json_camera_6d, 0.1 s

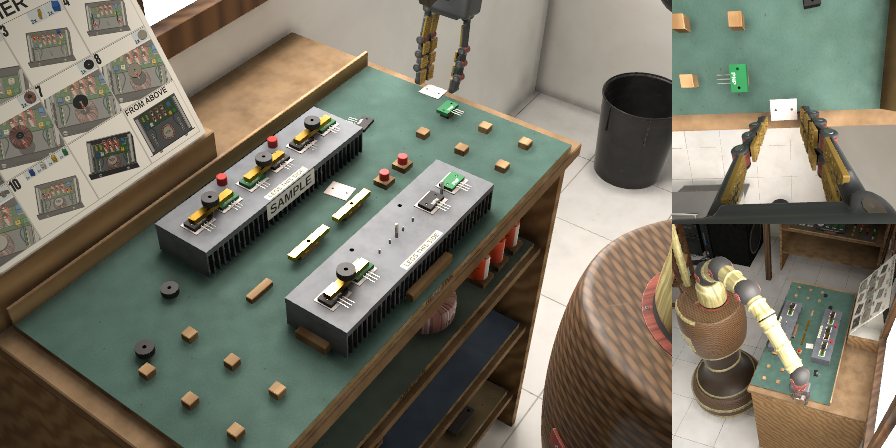R 184 -263 1567, -8 82 57, -80 -39 46, 48. Base. Camera 890, -2 -74 -67
{"arm": {"position": [0.184, -0.263, 1.567], "rotation": [-0.598, 0.415, -0.686, -0.798, -0.393, 0.457], "gripper": 0.048}, "base": [0.000, 0.000, 0.000]}

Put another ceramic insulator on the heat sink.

{"arm": {"position": [0.184, -0.262, 1.570], "rotation": [-0.598, 0.419, -0.683, -0.798, -0.394, 0.457], "gripper": 0.035}, "base": [0.000, 0.000, 0.000]}
